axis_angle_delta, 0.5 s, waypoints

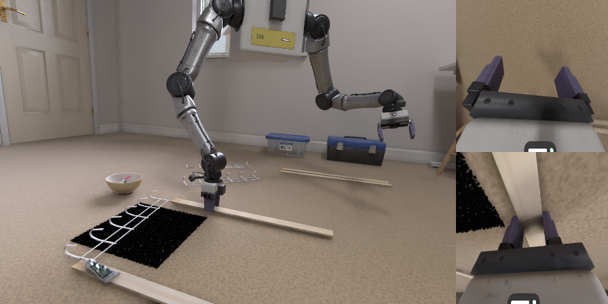R 272 -293 18, 0 -1 -100, -80 60 -1, 36. L 377 446 312, 49 -20 -85, -67 -70 -22, 94. Base. Camera 1124 -494 412, -94 28 -20, 28 96 5

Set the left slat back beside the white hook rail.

right position: -0.1 -0.6 -0.4; rotation: 0.49 -0.51 0.71 0.7; gripper: 0.1
left position: 0.0 0.1 0.0
base: 0.0 0.0 0.0
